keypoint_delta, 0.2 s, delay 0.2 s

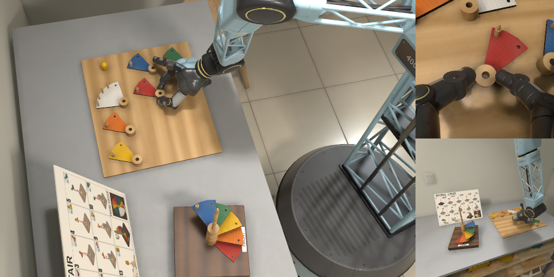R -57 1401 909, -66 75 1, -2 -3 100, 24, tips 0 -24 175, 30 111 168, 0 24 177, -30 115 164. Camera 1433, 5 88 47, 100 -6 0

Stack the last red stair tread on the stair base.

R504443485500499514501500485t500514495i500498501m500481493r500487509
